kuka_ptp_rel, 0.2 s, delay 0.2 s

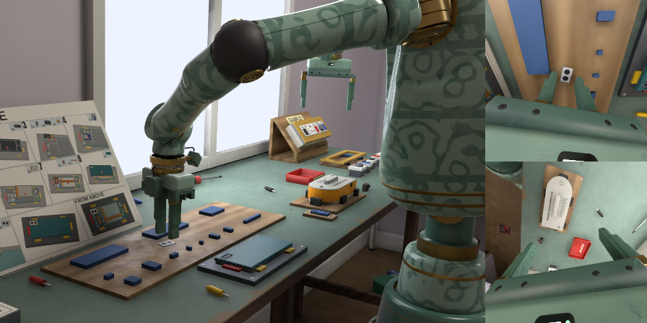R joints 118 48 -118 126 -110 86 -70, 384 -199 257, 0 0 -100, 88 48 0, 110. L joints 75 55 -103 84 -119 70 -91, 468 370 38, 0 0 -100, -97 25 0, 32. Torso joints 347. Camera -214 1259 415, 49 -85 -20, -86 -51 5

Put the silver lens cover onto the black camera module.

L: PTP_REL {A1 -0.33, A2 -0.19, A3 0.04, A4 -0.44, A5 0.09, A6 -0.35, A7 -0.08}
